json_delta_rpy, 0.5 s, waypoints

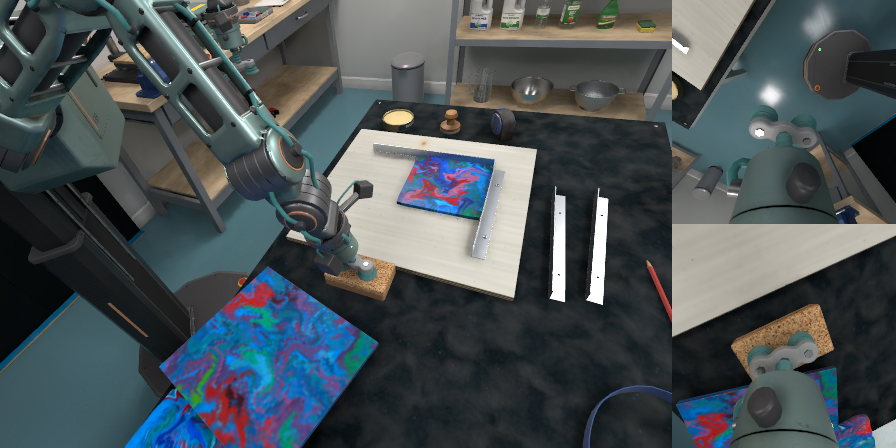R 522 -523 974, 31 -3 -95, 57 -80 21, 0. L 456 -25 1159, 1 -8 -100, -95 30 -3, 40. Camera 427 -884 1472, 14 69 -71, 93 -34 -15

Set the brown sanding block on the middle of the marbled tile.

{"right": {"position": {"x": 167.9, "y": 105.5, "z": 8.1}, "rotation": {"roll": -1.2, "pitch": -0.7, "yaw": 0.0}}, "left": {"position": {"x": 0.2, "y": 0.5, "z": -0.1}}}
